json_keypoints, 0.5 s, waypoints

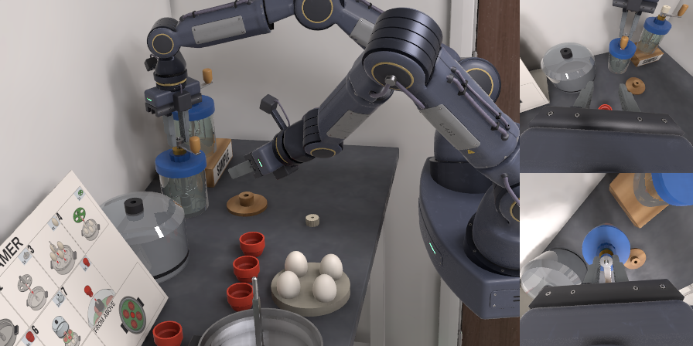R 652 -281 172, 0 0 -100, -80 -60 0, 22. L 511 -71 202, 63 -57 -53, -67 -74 0, 46. Base. Camera 479 1388 951, 0 -89 -47, -100 3 -7
{"right": {"points": [652.3, -281.3, 292.3, 669.1, -268.7, 172.3, 635.4, -293.7, 172.3]}, "left": {"points": [435.6, -2.3, 265.4, 488.5, -95.3, 201.7, 533.2, -46.2, 201.7]}, "base": [0.0, 0.0, 0.000]}

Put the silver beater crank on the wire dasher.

{"right": {"points": [651.9, -281.5, 279.7, 659.8, -275.3, 159.7, 643.7, -287.3, 159.7]}, "left": {"points": [435.6, -2.3, 265.4, 488.5, -95.3, 201.7, 533.2, -46.2, 201.8]}}
